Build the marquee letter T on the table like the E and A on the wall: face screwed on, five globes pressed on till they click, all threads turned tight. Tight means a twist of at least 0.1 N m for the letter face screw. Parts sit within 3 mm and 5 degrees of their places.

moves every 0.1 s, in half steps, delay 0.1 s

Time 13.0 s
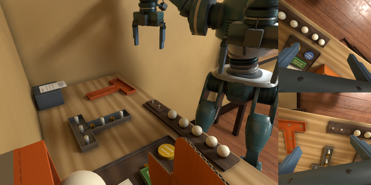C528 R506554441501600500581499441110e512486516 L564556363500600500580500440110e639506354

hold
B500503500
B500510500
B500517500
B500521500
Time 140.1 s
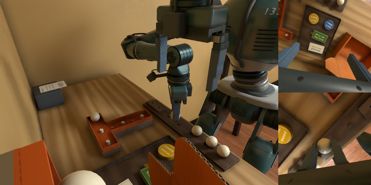C528 R524601385501600500506500600031e490555451 L517543337500600500562500421110e589501318

R399486491
R399488491
R396488491
R397488492
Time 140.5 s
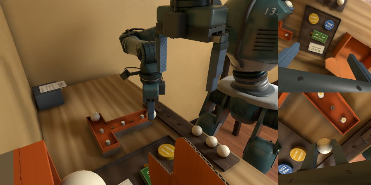C528 R503598384501600500506499600031e488551456 L517543337500600500562500421110e589501318

R397488492
R399488491
R401490490
R404490491498500501500
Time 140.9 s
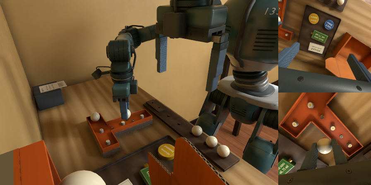C528 R481596382500600501506499600031e487547457 L517543337500600500562500421110e589501318

R409492492
R425496494
R449502495500500500500
R475506497
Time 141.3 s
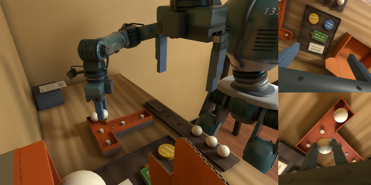C528 R463595381500600500506500600031e487544452 L517543337500600500562500421110e589501318

hold
hold
hold
hold
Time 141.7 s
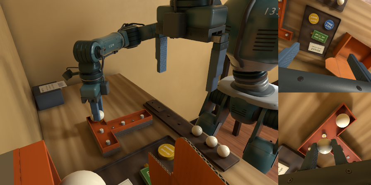C528 R461595380500600500506500600031e487544451 L517543337500600500562500421110e589501318

R499516498
R501532497
R501542497
R501542497
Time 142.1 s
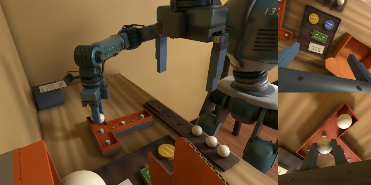C528 R461600380500600500506500600031e488545450 L517543337500600500562500421110e589501318

R499536498
R499530498
R500528500
R500528500
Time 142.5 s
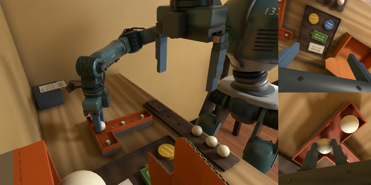C528 R461607380500600500506500600031e488549450 L517543337500600500562500421110e589501318

R500536500
R500544500500500500500
R500544500
R500542500
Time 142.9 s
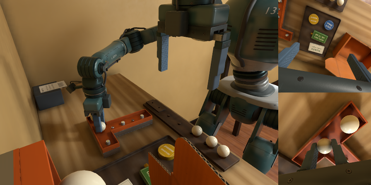C528 R461607380499600499506501600031e489549450 L518543337500600500562500421110e589501318

R500526500
R500512500
R500502500
R500496500
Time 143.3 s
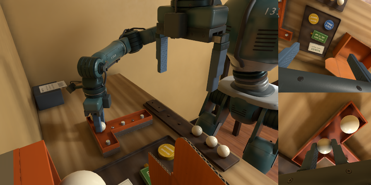C528 R461607380499600499506501600031e488549450 L518544337500600500562500421110e589502318

hold
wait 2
R502498499
R502500499502500499515
hold
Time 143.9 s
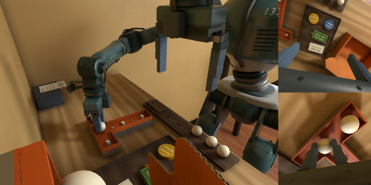C528 R461607380499600499506501600031e488549451 L517543337500600500562500421110e589501318

hold
R498502501
R498498501
R500482500
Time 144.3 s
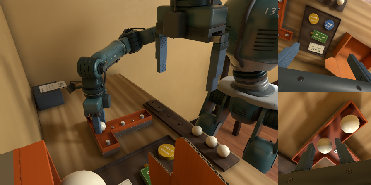C528 R461607380500600500506500600046e489549450 L517543337500600500562500421110e589501318

R507464500
R532452498
R564452497
R592468495
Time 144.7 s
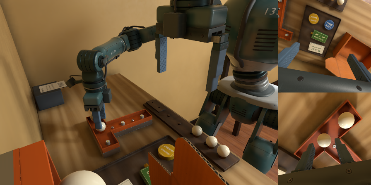C528 R464601380500600500506500600046e488547451 L517543337500600500562500421110e589501318

R608486494
R613498494
R614502493e503508493
R614504493e505510482
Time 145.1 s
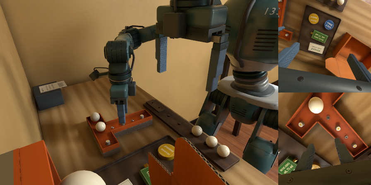C528 R485596378500600500506501600046e488547453 L517543337500600500562500421110e589501318

R616504492e507510474
R616504492
R614504493500500500500
R614504493
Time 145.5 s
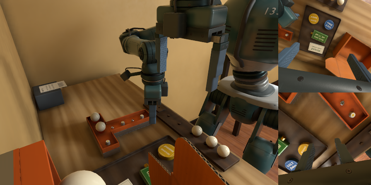C528 R509596377500600500506500600046e489549449 L517543337500600500562500421110e589501318

R613504491
R606504491e519502445
R598508494e520488442
R571514495
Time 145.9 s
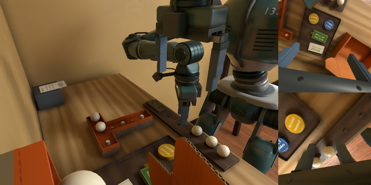C528 R533597375500600500506500600046e493552438 L517543337500600500562500421110e589501318

R541518497
R516514499500500500500
hold
hold
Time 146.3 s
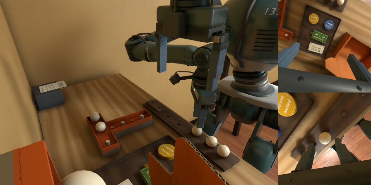C528 R543600375500600500506500600046e495552432 L517543337500600500562500421110e589501319

hold
R500512500
R500524500
R498536501502500499500
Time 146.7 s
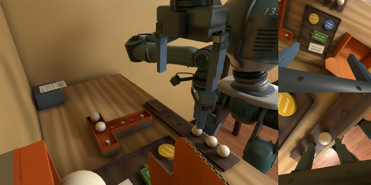C528 R544601375500600500506500600046e495552432 L517543337500600500562500421110e589501319

R498540501
R500536500
R500528500
R500516500
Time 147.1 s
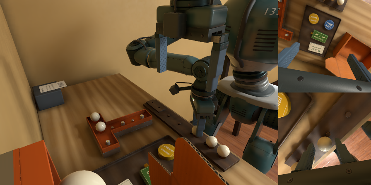C528 R544609375500600500506500600046e496556433 L517543337500600500562500421110e589501319

hold
hold
hold
R500500500500500500460
R500500500500500500460
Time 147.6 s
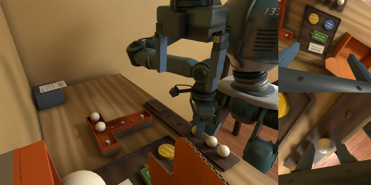C528 R544610375500600500506500600045e496557433 L517543337500600500562500421110e589501319

R500500500500500500460
hold
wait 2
R500490500
R500472500
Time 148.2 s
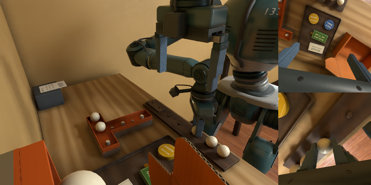C528 R544610375500600500506500600031e496557433 L517543337500600500562500421110e589501319

R493450500
R477432501
R449440506
R417466518
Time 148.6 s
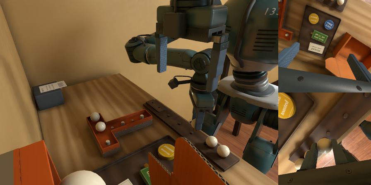C528 R541601375500600500506500600031e495552433 L518543337500600500562500421110e589501319

R397488528
R389494531
R388496525500500500500
R386496514
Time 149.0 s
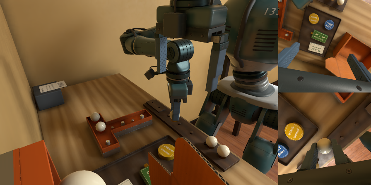C528 R522596380500600500506500600031e489548447 L517543337500600500562500421110e589501318

R387496499500500500500
R388494482
R393494467
R396494453
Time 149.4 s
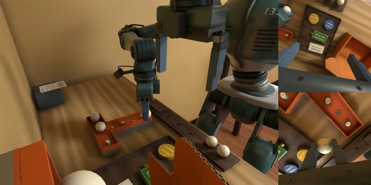C528 R498596380501600501506499600031e487545454 L517543337500600500562500421110e589501318

R403496446
R408496445498500501500
R424500456
R448504467
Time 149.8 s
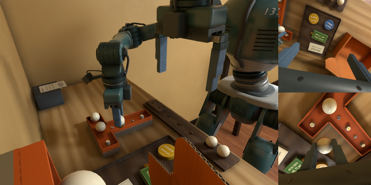C528 R477595370501600501506499600031e489543444 L517543337500600500562500421110e589501319

R473506480
R490504492500500500500
R499502498
hold
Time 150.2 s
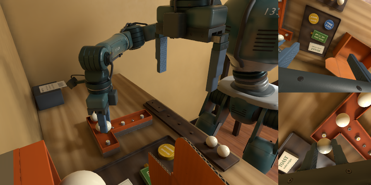C528 R469596366500600500506500600031e491542438 L517543337500600500562500421110e589501319

hold
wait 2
R502500499
hold
hold
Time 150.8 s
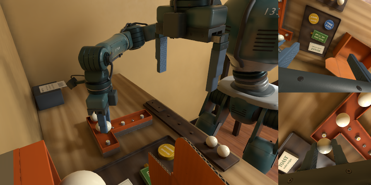C528 R469596366501600500506500600031e491542437 L517543337500600500562500421110e589501319

hold
R500516500
R497532499
R497542499
R496540498499500503500
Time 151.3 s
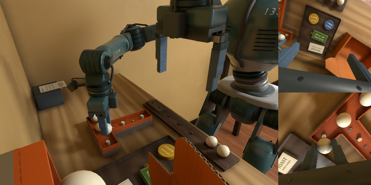C528 R469599365501600500506500600031e491543437 L518543337500600500562500421110e589501319

R499536498
R500530500
R500526500
R500528500
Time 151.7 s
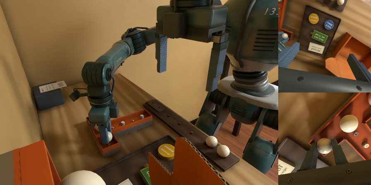C528 R469606365500600500506500600031e492547437 L517543337500600500562500421110e589501319

R500534500
R500544500
hold
R500540500
